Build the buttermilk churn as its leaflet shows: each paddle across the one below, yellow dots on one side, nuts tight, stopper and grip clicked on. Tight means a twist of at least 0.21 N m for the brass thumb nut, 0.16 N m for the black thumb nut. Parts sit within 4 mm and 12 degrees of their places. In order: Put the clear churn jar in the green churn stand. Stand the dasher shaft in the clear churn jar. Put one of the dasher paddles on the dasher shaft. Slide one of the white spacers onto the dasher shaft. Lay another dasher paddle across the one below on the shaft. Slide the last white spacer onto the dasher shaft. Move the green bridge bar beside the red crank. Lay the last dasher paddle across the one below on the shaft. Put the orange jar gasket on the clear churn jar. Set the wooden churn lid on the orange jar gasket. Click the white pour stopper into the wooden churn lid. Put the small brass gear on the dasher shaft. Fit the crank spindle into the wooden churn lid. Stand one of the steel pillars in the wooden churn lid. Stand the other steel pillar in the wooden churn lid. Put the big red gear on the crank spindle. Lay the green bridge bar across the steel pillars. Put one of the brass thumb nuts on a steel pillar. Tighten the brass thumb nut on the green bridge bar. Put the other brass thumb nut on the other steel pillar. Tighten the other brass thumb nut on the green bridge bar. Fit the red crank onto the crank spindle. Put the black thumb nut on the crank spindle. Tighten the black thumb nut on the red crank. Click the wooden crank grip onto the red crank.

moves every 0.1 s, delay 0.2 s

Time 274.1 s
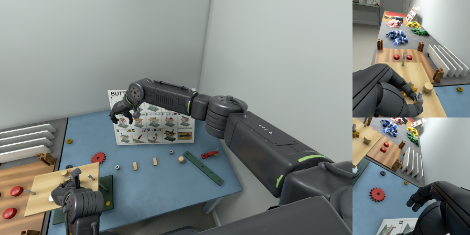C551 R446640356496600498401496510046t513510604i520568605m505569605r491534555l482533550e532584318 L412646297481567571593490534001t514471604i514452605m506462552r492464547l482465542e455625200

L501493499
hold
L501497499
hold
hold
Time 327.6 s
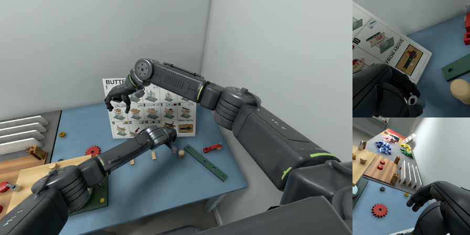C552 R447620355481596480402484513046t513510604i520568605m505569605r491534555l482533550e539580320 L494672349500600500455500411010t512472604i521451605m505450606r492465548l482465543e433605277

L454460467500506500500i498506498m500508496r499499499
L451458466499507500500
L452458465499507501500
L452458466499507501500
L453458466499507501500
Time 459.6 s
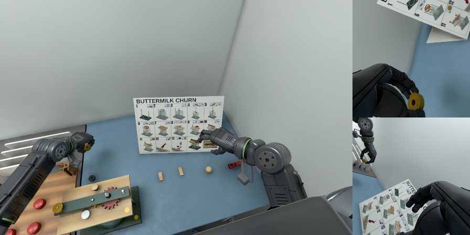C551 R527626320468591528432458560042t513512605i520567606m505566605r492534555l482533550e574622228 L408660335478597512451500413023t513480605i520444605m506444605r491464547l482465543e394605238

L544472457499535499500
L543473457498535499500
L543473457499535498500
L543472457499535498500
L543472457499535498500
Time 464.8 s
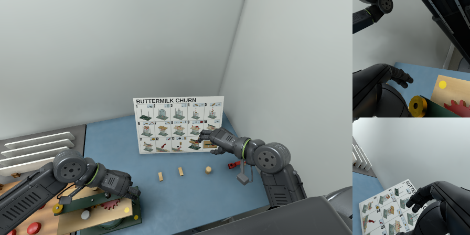C551 R527626320468591528432458560042t513512605i520567606m505566605r492534555l482533550e574622228 L458646288505599510404501528076t513505604i520416606m505417605r491466555l482467550e388598237

L504498499496500499500e499496509
L504498499496500499500e499496509
L504499499496500499500e500497509
L504499498495500500500
L504499498495500500500
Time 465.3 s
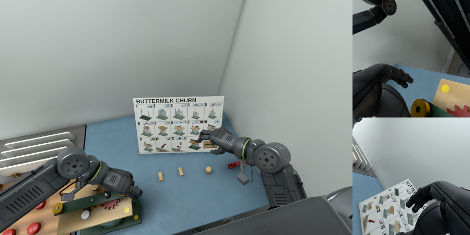C551 R527626320468591528432458560042t513512605i520567606m505566605r492534555l482533550e574622228 L459645288506600505404504528076t513505604i520416606m505417605r491466555l482467550e387596240

L503499499496500500500e501498507
L502499499497500499500e500497506
hold
hold
hold
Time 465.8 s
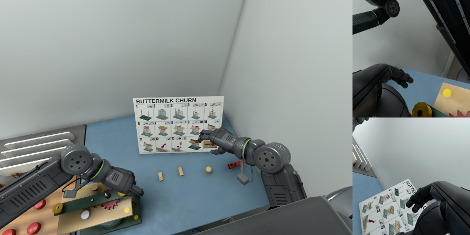C551 R527626320468591528432458560042t513512605i520567606m505566605r492534555l482533550e574622228 L460645288506600499404506527076t513505604i520416606m505417605r491466555l482467550e388596243

L506500498
L511500497
L514500501
L514500505
L516500507
L518499504t498494502e508503514
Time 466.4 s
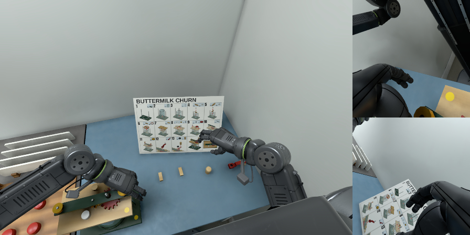C551 R527626320468591528432458560042t513512605i520567606m505566605r492534555l482533550e574622228 L463645288506600499404506527080t514509603i520416606m505417605r491466555l482467550e390597245

L519499497t498492502e505500511
L517500491t500489503e501497507
L512500485t502488503
L505500481t505490503
L497500481t506493502
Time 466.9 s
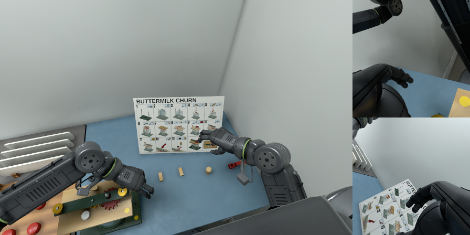C551 R527626320468591528432458560042t513512605i520567606m505566605r492534555l482533550e574622227 L470645288506600499404506528078t508507604i520416606m505417605r491466555l482467550e391597248

L491500484t508498501
L486500490t503503500
L484500497t500506499
L484500504t499508498
L486500510t498510497
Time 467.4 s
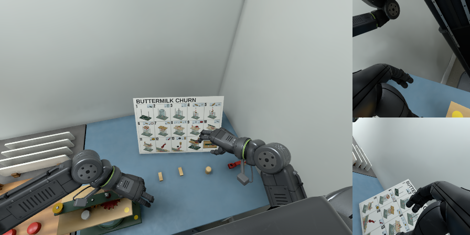C551 R527626320468591528432457560042t513512605i520567606m505566605r492534555l482533550e574622228 L468645283506600499404507528069t514498606i520416606m505417605r491466555l482467550e388596245

L491500515t495512497
L498500518t493511497
L506499518t490509497
L512499514t489503498
L517499507t490499500
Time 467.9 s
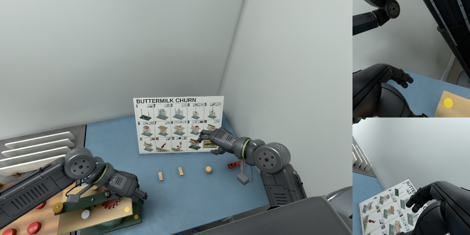C551 R527626320468591528432458560042t513512605i520567606m505566605r492534555l482533550e574622229 L464645287507600498404507527080t519509603i520416606m505417605r491466555l482467550e388595246

L518499500t494496501
L516499492t498495502
L512500487t502494502
L506500483t505495502
L499500482t508495502
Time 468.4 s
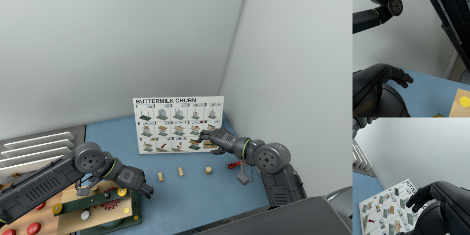C551 R527626320468591528432458560042t513512605i520567606m505566605r492534555l482533550e574622228 L469645288506600499404506527081t505510603i520416606m505417605r491466555l482467550e391597248

L492500484t510497501
L486500487t512500501
L482500494t512505500
L481500501t508508499
L484501509t505511498
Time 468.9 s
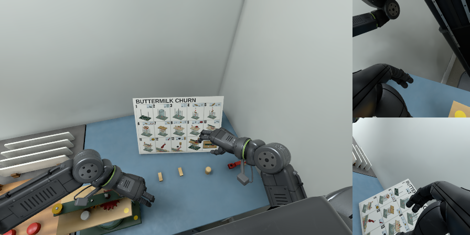C551 R527626320468590528432457560042t513512605i520567606m505566605r492534555l482533550e573622228 L468645283506600499404507528068t512497606i520416606m505417605r491466555l482467550e387596244

L489501514t500511498
L496500517t497510498
L503500517t495508498
L510499514
L515499509t493501500
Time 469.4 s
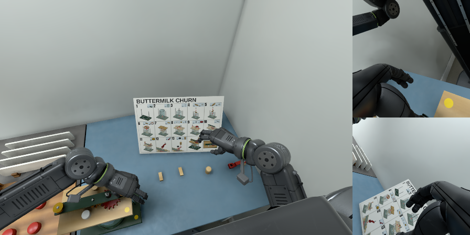C551 R527626320468591528432458560042t513512605i520567606m505566605r492534555l482533550e574622228 L464646286507600498404507527077t522506604i520416606m505417605r491466555l482467550e388595245

L518499502t491497501
L518499495t490493502
L515499488t491488503
L511500483t497486503
L503500481t502487503
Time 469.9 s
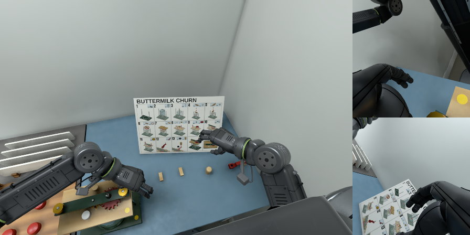C551 R527626320468591528432458560042t513512605i520567606m505566605r492534555l482533550e574622227 L469646289506600499404506527081t509515601i520416606m505417605r491466555l482467550e392597248

L495500482t506489503
L488500486t508494503
L483500492t509499502
L482501499t509504501
L483501506t508509499
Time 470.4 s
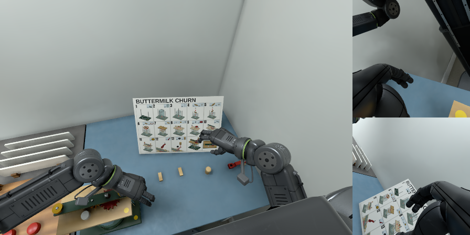C551 R527626320468590528432457560042t513512605i520567606m505566605r492534555l482533550e574622228 L468645283506600499404506528066t508495605i520416606m505417605r491466555l482467550e388596244

L488501512t504513498
L493500517t500516497
L501500518t495515497
L507499517t493513497
L514499512t488508498
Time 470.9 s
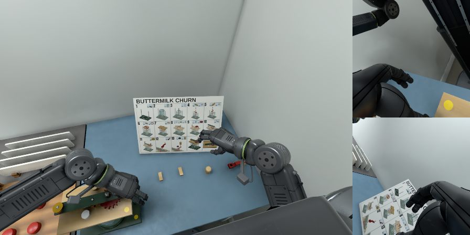C551 R527626320468590528432457560042t513512605i520567606m505566605r492534555l482533550e574622229 L464646285507600498404507527069t523498605i520416606m505417605r491466555l482467550e387595245

L518499506t488501500
L519499497t490497501
L517499490t491492502
L511500484t495489503
L504500481t500488504
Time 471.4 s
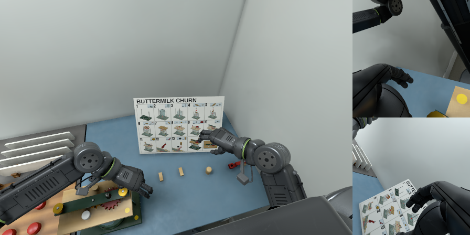C551 R527626320468591528432458560042t513512605i520567606m505566605r492534555l482533550e574622227 L469646289506600499404506527081t510516601i520416606m505417605r491466555l482467550e391598248

L496500482t505489504
L490500484t509491504
L485501490t513494503
L482502495t514500501
L482501504t514506499
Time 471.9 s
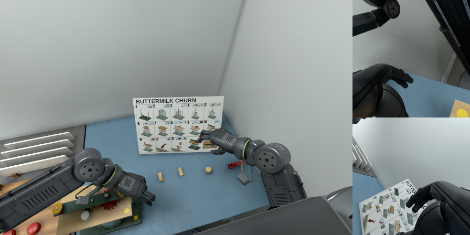C551 R527626320468591528432457560042t513512605i520567606m505566605r492534555l482533550e573622227 L469645283506600499404506528071t499500604i520416606m505417605r491466555l482467550e389597245

L485501510t510511498
L491500516t507517498
L497500518t500518498e504499513
L505500517t497517497
L512500514t490512498
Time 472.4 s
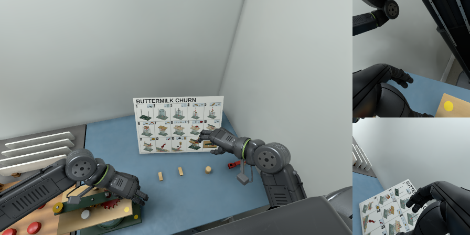C551 R527626320468590528432457560042t513512605i520567606m505566605r492534555l482533550e574622229 L464646286506600498404507527069t525498605i520416606m505417605r491466555l482467550e388595245

L517500507t488505499
L518499500t488499501
L516499492t488492502
L513499486t492488504
L507500482t497485504
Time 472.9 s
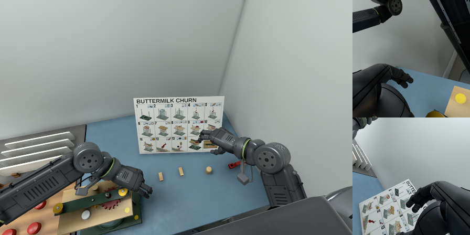C551 R527626320468591528432458560042t513512605i520567606m505566605r492534555l482533550e574622228 L468646289506600499404506527081t517519600i520416606m505417605r491466555l482467550e391596249

L500500481t502485504
L492500483t507486504
L486501487t512491503
L483501494t515496503
L481501501t514503501
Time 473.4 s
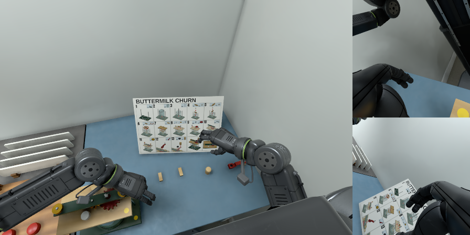C551 R527626320468590528432457560042t513512605i520567606m505566605r492534555l482533550e573622227 L469646284506600499404506528072t499502602i520416606m505417605r491466555l482467550e389597246

L480501506t512508500
L480501509t508514499
L485501512t502517498
L492500514t497513498
L499499510t494504500
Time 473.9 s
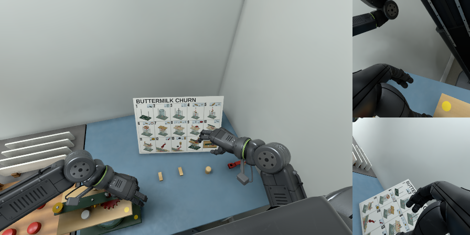C551 R527626320468590528432457560042t513512605i520567606m505566605r492534555l482533550e574622229 L463646284506600499404507528067t520496605i520416606m505417605r491466555l482467550e386594243

L501499505t494500500
hold
Lt498498500
hold
hold
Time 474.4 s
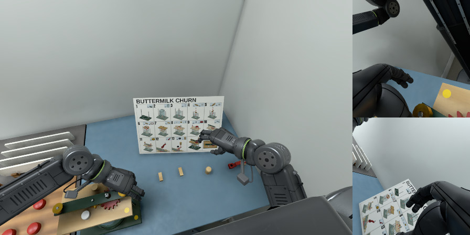C551 R527626320468591528432458560042t513512605i520567606m505566605r492534555l482533550e574622228 L461646288506600499404507527076t514505604i520416606m505417605r491466555l482467550e387594244

hold
L506500498
L510501497
L513501501
L513500505
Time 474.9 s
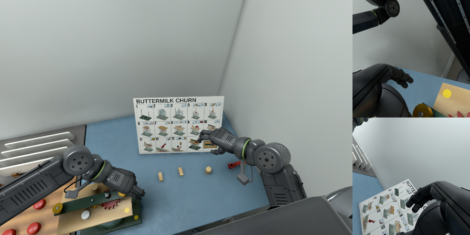C551 R527626320468591528432458560042t513512605i520567606m505566605r492534555l482533550e574622228 L462646288506600499404507527077t513506604i520416606m505417605r491466555l482467550e387594245

L514500507t499496501
L516500505t498493502
L517500499t498491502
L517499494t499489503
L514499488t501488503
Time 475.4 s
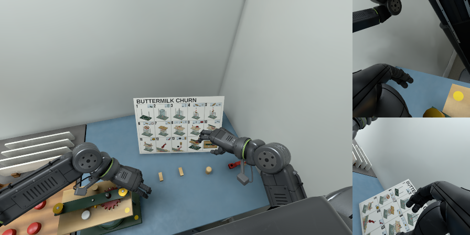C551 R527626320468591528432458560042t513512605i520567606m505566605r492534555l482533550e574622228 L467646290506600499404507527081t512512602i520416606m505417605r491466555l482467550e390596248

L510499484t504488503
L503500483t505493502
L496500484t505497501
L491500487t502504500
L487500490t500506499
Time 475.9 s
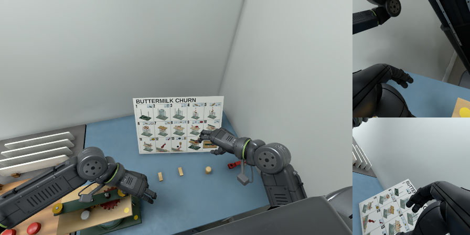C551 R527626320468590528432457560042t513512605i520567606m505566605r492534555l482533550e574622228 L470646284506600499404506528070t513499606i520416606m505417605r491466555l482467550e390598247

L485500492
L482500493t499508498
L481500500t499511497
L482500508t499509497
L488500516
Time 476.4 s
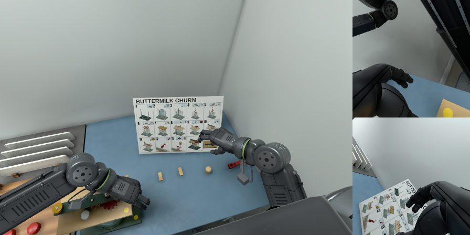C551 R527626320468590528432457560042t513512605i520567606m505566605r492534555l482533550e574622228 L464646281507600499404507527074t513503605i520416606m505417605r491466555l482467550e386594242

L494499519t500500501
L499499515t500498501
Lt500497501
hold
hold
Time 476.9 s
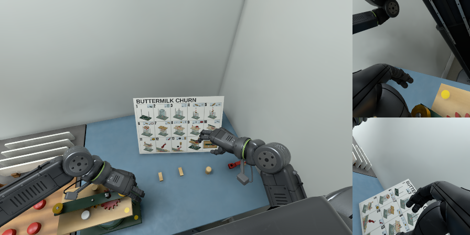C551 R527626320468591528432458560042t513512605i520567606m505566605r492534555l482533550e574622228 L461646288507600498404507527077t512506604i520416606m505417605r491466555l482467550e387594244

hold
hold
L501486499
L500474499500499500500t500497500i500502500m500503500
L499471499500492501500t500491500i500508500m500508500
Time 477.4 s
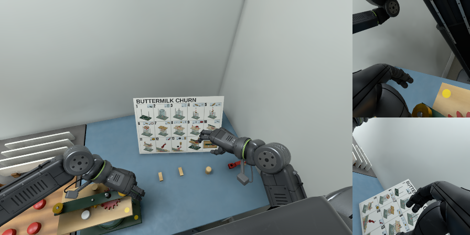C551 R527626320468591528432458560042t513512605i520567606m505566605r492534555l482533550e574622228 L461646288507600499404507527076t513505604i520416606m505417605r491466555l482467550e387594245

L498479499499484501500t500488500i500511500m500512500
L497490500499475501500t500488500i500510500m500512500
L497497500499469501500t500488500i500510500m500512500
L496502500500465502500t500495500i500509500m500505500
L495503500500464502500t500496500i500504500m500505500
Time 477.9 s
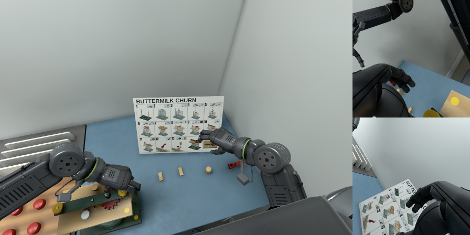C551 R527626320468591528432458560042t513512605i520567606m505566605r492534555l482533550e574622228 L460638288505600499400505503048t513491605i520429606m505431605r491466555l482467550e383590240

L495504500500463501500t500500499m500501500
L496503500500463501500t500495499i499502499m500504499l501500499
L496503500500463501500t500499500i500502500m500501500l501500500
L496503500500464502500t500498501i500502500m500501500
L496503501500464502500t500494500i500504500m500503500r500500499l500500499
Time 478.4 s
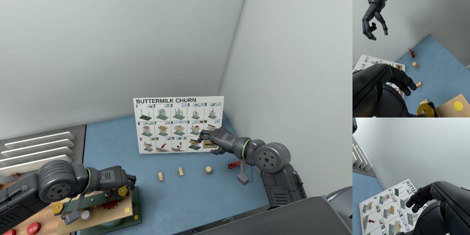C551 R527626320468591528432458560042t513512605i520567606m505566605r492534555l482533550e574622228 L458639289503600500410502457038t513486604i520435605m505436605r491466555l482467550e381588232

L496503501500465502500t500499500i500501500m500499500r500500501l500500501
L497502500500475501500t500501500i500499500m500499500
L499501500501486501500i500498500r500500501l500500501
hold
hold
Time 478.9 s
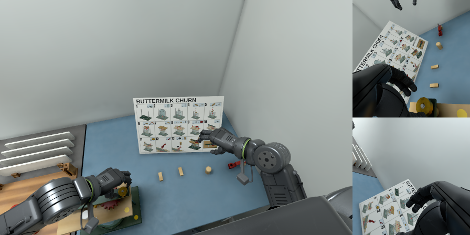C551 R527626320468591528432458560042t513512605i520567606m505566605r492534555l482533550e574622228 L456641289500600500439500420036t513485604i520436605m505436605r491466556l482467551e383593224

hold
L500500499
hold
hold
L500500499
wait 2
L500507500499500500500
L500513500499500499500e501501501
L501517500
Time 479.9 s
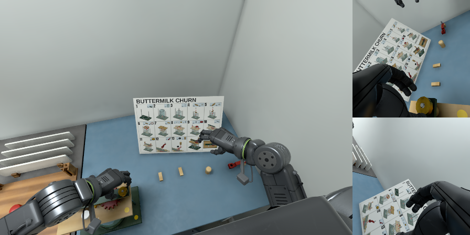C551 R527626320468591528432458560042t513512605i520567606m505566605r492534555l482533550e574622228 L456641289500600501440500420037t513485605i520436605m505436605r491466556l482467551e383594224

L501516500500501500500t500497500i500503500m500503500
L501511500500506500500t500491500i500508500m500508500
L500506499500511500500t500496500i500505500m500504500
L500501499500510500500t501490498i500504499m500504499r500500499l500500499
L500500500500507500500t502480494i499508498m500507497r500500497l501500498
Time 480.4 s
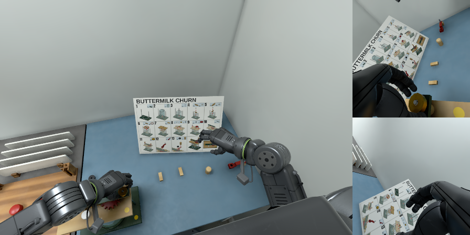C551 R527626320468591528432458560042t513512605i520567606m505566605r492534555l482533550e574622228 L456647289500600500439500421031t513483605i520439605m505439605r491466556l482467551e384595224

Lt503469488i498514496m500513495
L501499500500505500500t503469487i498515495m500513495l501499498
L502499499500519500500t503469487i498516495m499513495r500500498l501500498
L502499499500535501500r500500498
L502499500500547501500t502472489i499515496m500511496r500500498l500500498
